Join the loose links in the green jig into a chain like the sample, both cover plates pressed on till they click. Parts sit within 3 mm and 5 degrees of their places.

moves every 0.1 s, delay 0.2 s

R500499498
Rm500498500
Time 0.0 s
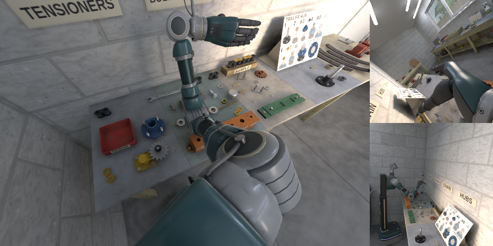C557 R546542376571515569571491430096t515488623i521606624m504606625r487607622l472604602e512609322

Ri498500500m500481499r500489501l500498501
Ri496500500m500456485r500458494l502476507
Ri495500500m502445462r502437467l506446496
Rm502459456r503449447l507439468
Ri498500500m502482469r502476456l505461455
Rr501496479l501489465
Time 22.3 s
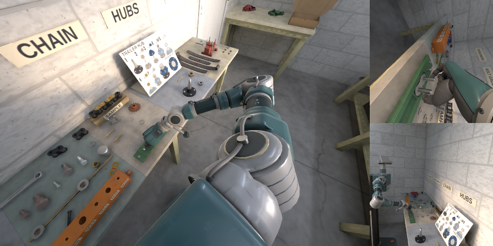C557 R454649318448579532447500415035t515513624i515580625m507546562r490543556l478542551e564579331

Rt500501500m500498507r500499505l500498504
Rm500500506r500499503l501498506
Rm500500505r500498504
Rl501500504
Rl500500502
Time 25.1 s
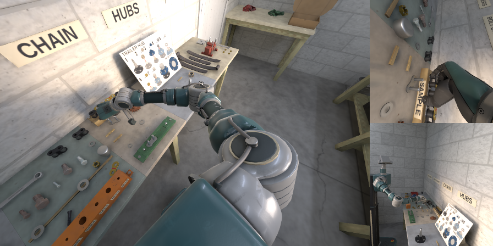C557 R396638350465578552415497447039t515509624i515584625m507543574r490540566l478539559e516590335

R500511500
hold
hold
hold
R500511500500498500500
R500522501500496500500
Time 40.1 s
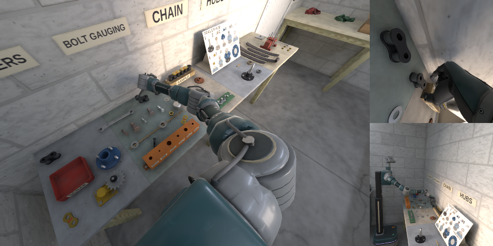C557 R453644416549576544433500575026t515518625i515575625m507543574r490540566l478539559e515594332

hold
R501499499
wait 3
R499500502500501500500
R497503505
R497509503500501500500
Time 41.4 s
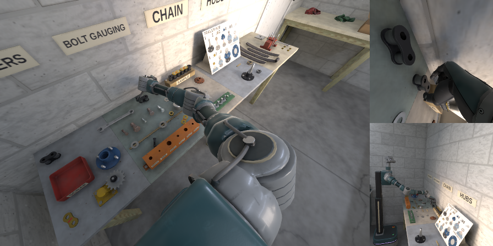C557 R452650418550576543435500576026t515518625i515575625m507543574r490540566l478539559e510595331

hold
hold
Rt500506500i500495500
Rt500512500i500489500
Rt500513500i500488500
Rt500511500i501489500
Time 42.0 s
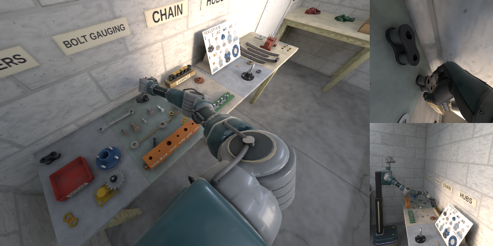C557 R452652418550575543434500576022t515521625i515573625m507543574r490540566l478539559e509595330

Rt501504499i501496499
Rt501510496i502489496m500500498r500500497l501500498
Rt502517493i503483493m500500497
Rt502518494i503483494m500500497r500500497l501501497
Rt502519494i503482494m500500497r500500497
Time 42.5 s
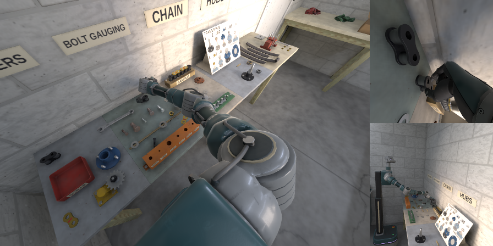C557 R452652418550576543434500576009t515530624i515564625m507543573r490540564l479539558e509595330

Rt501519494m500500497l501500498
Rm500500497r500500497l500500498
Rm500500497l500500498
Rt502519494m500500497r500501497l500500498
R500497499
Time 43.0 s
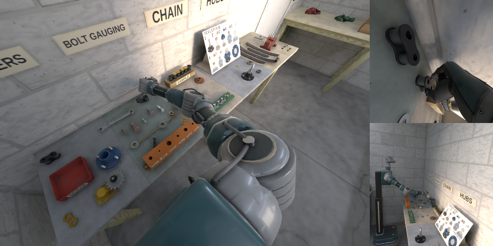C557 R452652418550575543434500576008t515530624i516564625m507543568r490540560l479540555e509595330

R500494499m500500497r500501497l500501498
R501488499
R501482498
R500477498500497500500m500501499r500501499l500501499
R500472497500492500500
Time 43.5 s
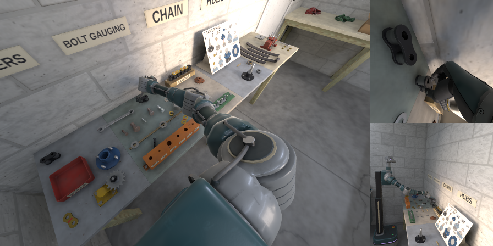C557 R452648418550576543434500576008t516531624i516564625m507543564r490541557l478541552e511594331

R502470496500484500500
R505472494500477500500e541489510
R507474493500474500500e543486509
R507476492500474501500e540486506
R507481490500479501500e534488503
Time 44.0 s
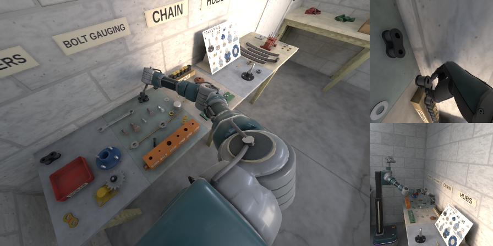C557 R453636417537575554417501556008t516531624i516564625m507544563r490542556l478542551e523591334

R508486488500485500500
R506491489500491500500
R503495494
hold
hold
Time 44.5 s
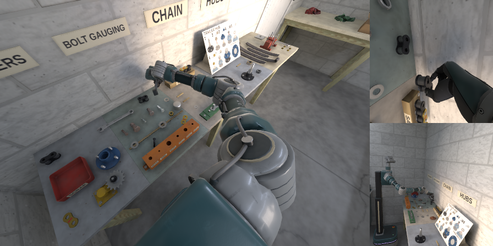C557 R455628413520575563404500530008t516531624i516564625m507544563r490542556l478542551e540586336

hold
B500500499
B498499492
B496499479
B492499464
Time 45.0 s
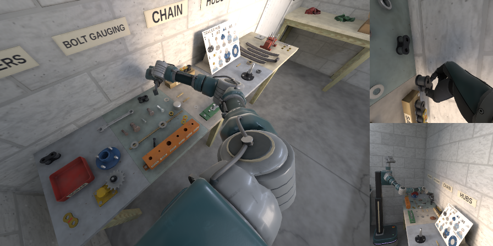C557 R455629413520576563405500530008t516531624i516564625m507544563r490542556l478542551e541585336

B489499450
B487499440
B485499432
B484499428
B484498427
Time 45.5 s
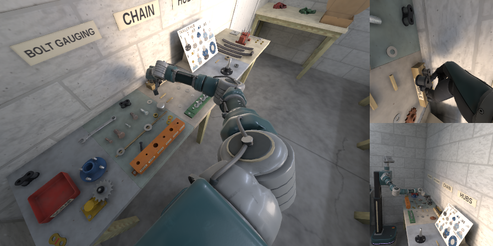C557 R456628413520576563405500530008t516531624i516564625m507544563r490542556l478542551e538585337

B485498429
B486499434
B488499442
Rt503519494m500501500r499501499 B490499454
B493499467
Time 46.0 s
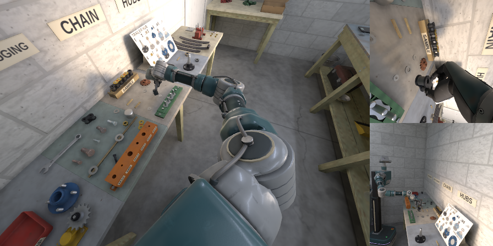C557 R455629413520576562405500530008t516531624i516564625m507544563r490542556l478542551e537585337

B496500482
hold
hold
hold
hold
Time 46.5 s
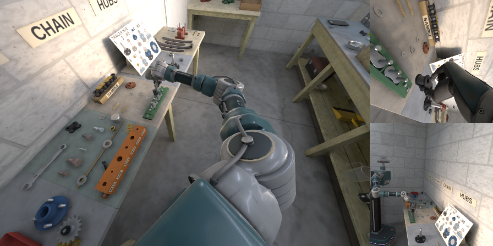C557 R455629413519576563404500530009t518531624i516564625m507545563r489543556l478542551e540586336

hold
hold
hold
Rt500519494
hold
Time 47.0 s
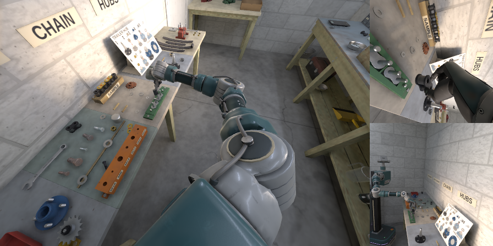C557 R456628413520576563405500530009t518531624i516564625m507545563r489543556l478542551e541585336

hold
R505503496
R510508495500501500500
R509513496
R504515497
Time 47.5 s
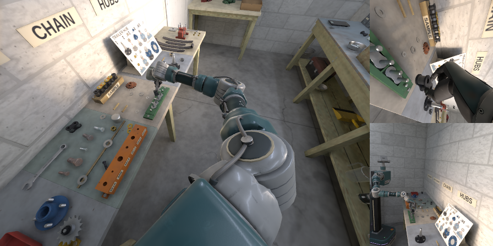C557 R457630412520576562405500530009t517531624i516564625m507545563r489543556l478542551e542586336

R501510498
R500503498
hold
hold
R500499498500499500500
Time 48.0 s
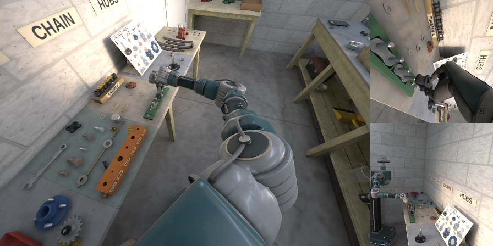C557 R458635412520576562405500530009t517531624i516564625m507545563r489543556l478542551e543588335

R499501499500497498500
R498502500
R498502499500499499500
R499504498
R500504498
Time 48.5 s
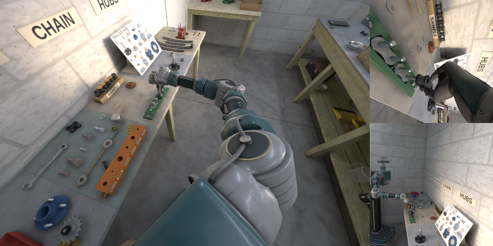C557 R458636412520575563404502528009t517531624i516564625m507545563r489543556l478542551e542587335

R500504498
R500504498t500518494
R500504498
R500504498
R500504498
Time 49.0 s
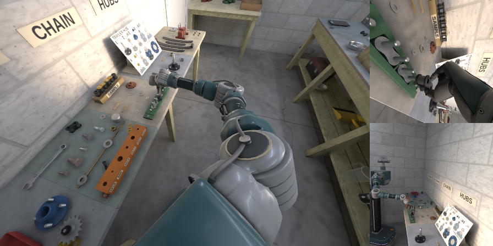C557 R458639412520575563404502528009t517531624i516564625m507545563r489543556l478542551e541589334

R500504498
R500503498
R500503498
R500504498
R501505498
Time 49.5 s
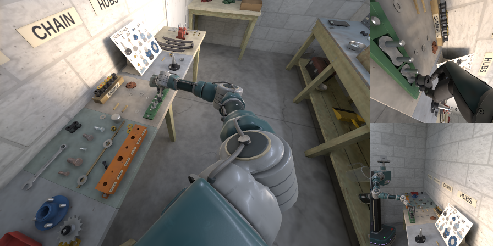C557 R458642412520575563404502528009t517531624i516564625m507545563r489543556l478542551e541590334

R501504498
R500504498
R499504498
R499504498
R500504499
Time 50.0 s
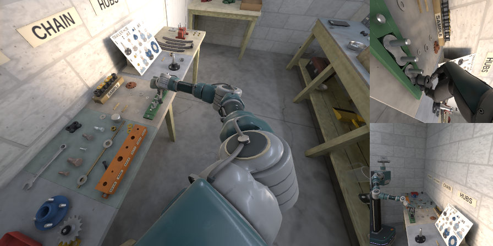C557 R458645412520575563404502528009t517531624i516564625m507545563r489543556l478542551e541591334

R500503499
R500502498
hold
R501499498
hold
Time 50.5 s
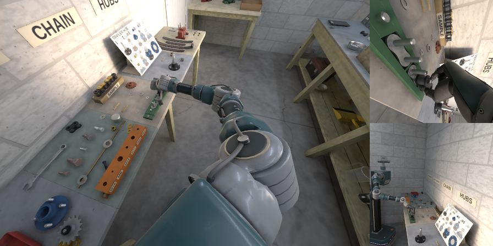C557 R458648412520575563404502528009t517531624i516564625m507545563r489543556l478542551e540592333

hold
R500499499t500509497i501491497
Rt500499500i500499500
Ri500501500
Rt500499500i500502500
Rt500499500i500502500
Rt500498500i500503500
Rt499494500i500504500m500499504r500499504l501498502
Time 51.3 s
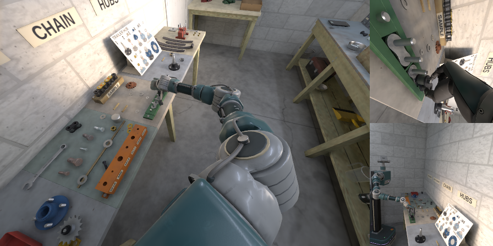C557 R458648413520575563404502528013t517528624i516567625m507545563r489543556l478542551e540592333

Ri499503500m500500506r500499503l500499503
Rt499496500m500500506r500498507l501498505
Rt499499500m499500506r500499504l500499504
Rm499499505
Rt499500500r500500502l500500502
Rm500500502
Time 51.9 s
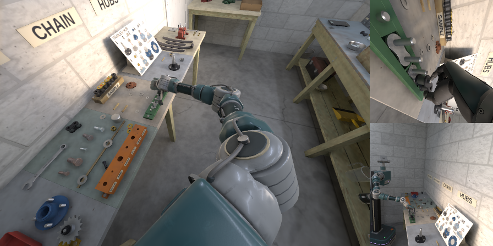C557 R458648413520575563404502528020t516523624i515570625m507545570r490541562l478540556e540592333

Rm500500501r500500502l501500502
Rm500500501r500500502
R500495498
R500487498l500500501
R499477498500501502500t500496500i500504500r500500501
R496471497500502505500
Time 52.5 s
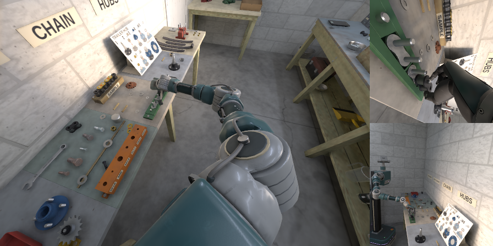C557 R458646412520575563404502528019t515523624i515571625m506543574r490541565l479540559e540592333

R492473495500505512500
R489481493500510521500
R487490491499513528500
R485495491497514531500
R485497491496514531500
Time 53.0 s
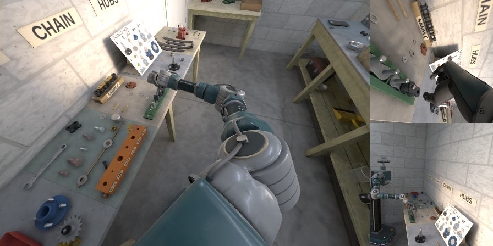C557 R454635410508579561409481538025t515519624i515575625m506544574r490541566l478539560e543592333

R485498491495514530500
R486498491495514528500
R487499492494513525500
R488500492494511521500
R488500492496508515500e482517484
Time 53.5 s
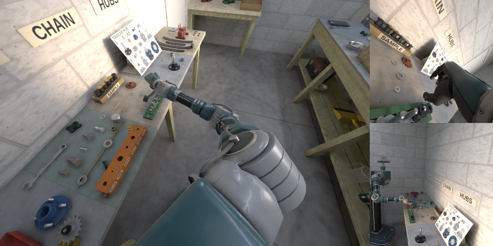C557 R445633406478581555444444561025t515519624i515575625m506544574r490541566l478540560e540610321

R490499493498505509500e487509491
Re493504497
R498499498
hold
hold
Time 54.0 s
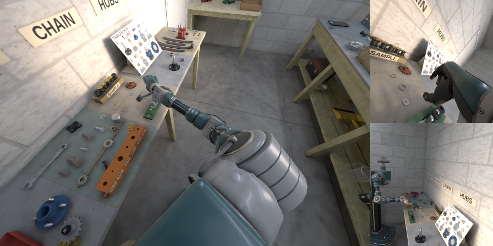C557 R440633404468579553462438569025t515519624i515575625m506544574r490541566l478540560e533618314

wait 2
B500500505
B500501513
B500502523
B501503533
B501504542
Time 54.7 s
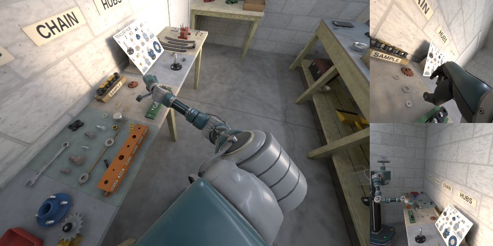C557 R439633404468579553462438569025t515519624i515575625m506544574r490541566l478540560e533618313

B501504549
B501505556
B501506563
B501506569
R500499498 B500506574
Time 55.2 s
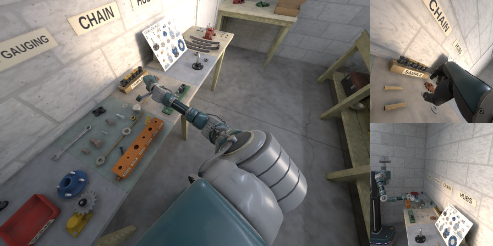C557 R439633404468579553462438569025t515519624i515575625m506544574r490541566l478540560e532618314

B500507578
B501507581
B501507582
B501507582
B501507582
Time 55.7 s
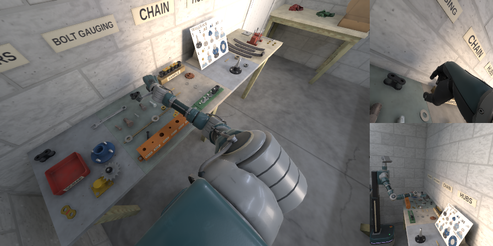C557 R440633404468579553462438569025t515519624i515575625m506544574r490541566l478540560e536618313

B501507580
B501507577
B501506573
B501506569
B500505563
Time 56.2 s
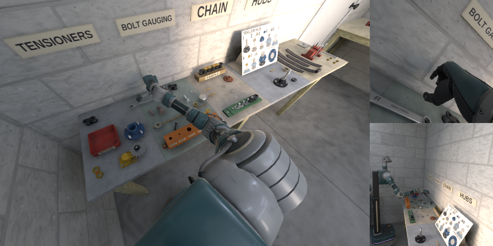C557 R440633404468579553462438569025t515519624i515575625m506544574r490541566l478540560e535618313

B500505556
B501504548
B501503540
B501502531
B500502522
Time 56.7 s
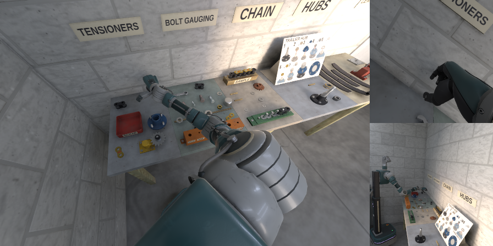C557 R440633404468579553462438569025t515519624i515575625m506544574r490541566l478540560e534618314

B500502512
hold
hold
hold
hold
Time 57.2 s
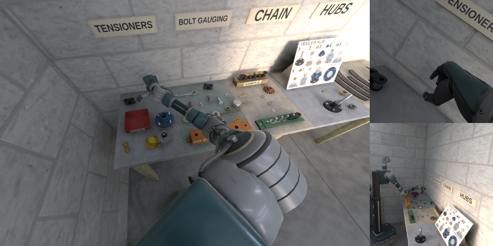C557 R440633404468579553462438569025t515519624i515575625m506544574r490541566l478540560e533618314

hold
hold
R492499495498500502500
R483499491497501504500
R472500486497504507500
R465502483497507510500
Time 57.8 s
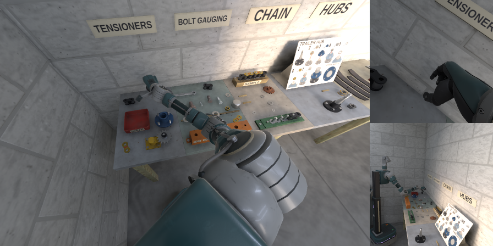C557 R438633403467579552463439570025t515519624i515575625m506544574r490541566l478540560e531618314

R462506482490507512500
R465507484482505513500
R476507490476501512500
R486506495474497511500
R492506498473495510500
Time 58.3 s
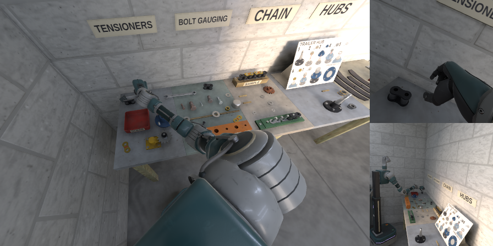C557 R420636395455580539482449584025t515519624i515575625m506544574r490541566l478540560e512622307

R493507499473494510500
R494509498475494509500
R495511499478495509500
R497515498485496506500
R499517498493498503500
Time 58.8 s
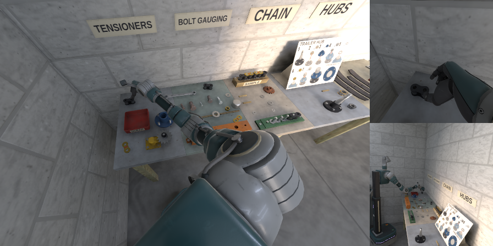C557 R415640393441580499480487597025t515519624i515575625m506544574r490541566l478540560e510615314

R500511498
hold
R500499498500500500500
hold
R499499499
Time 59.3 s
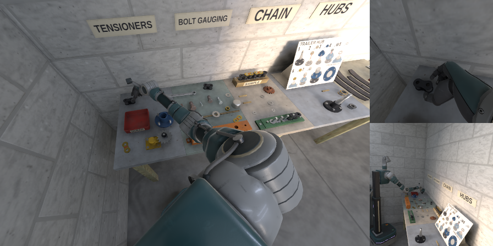C557 R414647393436576485477500597025t515519624i515575625m506544574r490541566l478540560e509613316

R493500501500498500500
R487502503500497500500
R486507501500498500500
R488510497
R490511495
R492509495
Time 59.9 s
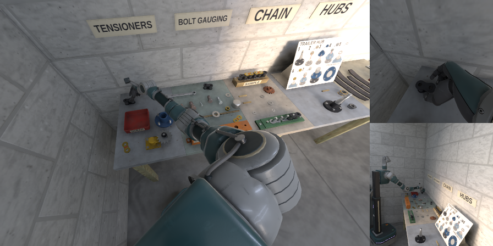C557 R410648394437576483474500597025t515519624i515575625m506544574r490541566l478540560e504610317

R496504497
R498500498
hold
hold
Rt500504500i500498500
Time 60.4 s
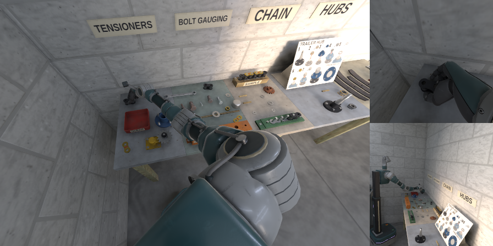C557 R406652393437576483474500597025t515519624i515575625m506544574r490541566l478540560e500609317

Rt500509500i500492500
Rt500513500i500489500
Rt500512500i500489500
Rt500502499i500498499
R501499498t501507498i501492498m500500498r500500498l501500499
Rt501514495i502485495m500500497r500500497l501500497
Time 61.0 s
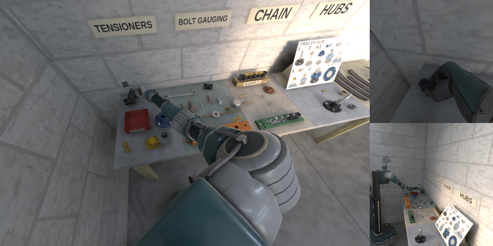C557 R406652393437576483474500597010t515530625i515566626m506544574r490541566l478540560e500609317

Rt502518494i503482494m500500497
Rm500500497r500500497l501500497
Rt502518494i503482494m500500497r500500497
Ri502482494m500500497l501500498
Rm500500497r500500497l500500498
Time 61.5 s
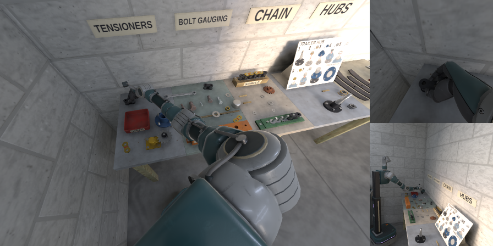C557 R406652393437576483474500597008t515531624i517564625m506544570r490541562l479540556e500609317

hold
R500498498m500500497r500501497l500500498
R500495498
R500490498m500500497r500501498l500501498
R500483499
